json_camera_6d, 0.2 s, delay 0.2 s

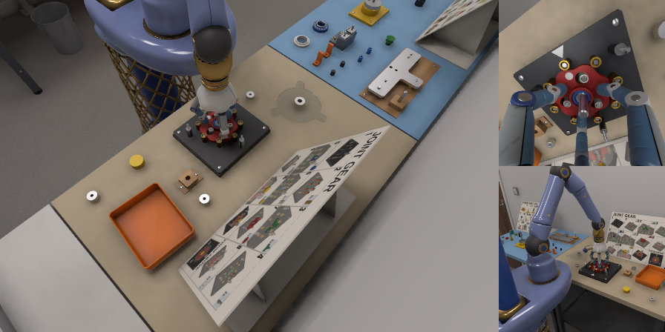R -81 -115 755, -5 46 89, 98 19 -4, 53, tips 0 -34 146, 29 17 146, -31 18 146. Base. Camera 1517, 3 -47 -88
{"arm": {"position": [-0.081, -0.115, 0.755], "rotation": [0.190, -0.869, 0.457, 0.981, 0.191, -0.045], "gripper": 0.053, "thumb": [0.000, -0.034, 0.146], "index": [0.029, 0.017, 0.146], "middle": [-0.031, 0.018, 0.146]}, "base": [0.000, 0.000, 0.000]}

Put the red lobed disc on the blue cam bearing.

{"arm": {"position": [-0.080, -0.122, 0.743], "rotation": [0.190, -0.870, 0.456, 0.980, 0.192, -0.043], "gripper": 0.056, "thumb": [0.000, -0.034, 0.146], "index": [0.030, 0.017, 0.147], "middle": [-0.033, 0.019, 0.148]}, "base": [0.000, 0.000, 0.000]}
